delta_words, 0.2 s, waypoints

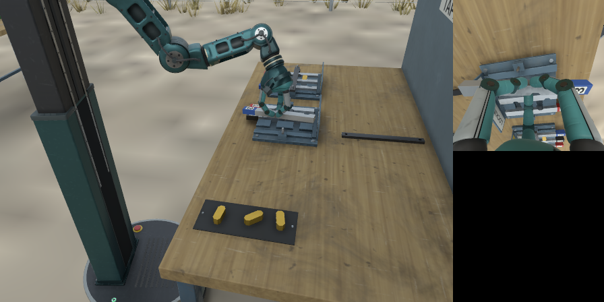R 137 549 1011, 2 100 1, -59 0 80, 18, tips 0 -11 147, 10 6 148, -26 15 153. Base. Camera 651, -2 56 83, 100 4 0

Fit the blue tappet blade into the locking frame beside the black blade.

R right 2 down 10 away 17 tipaway 1 ccw 7 tipright 1 close 15t500509495i483490487m533481480 B500500500
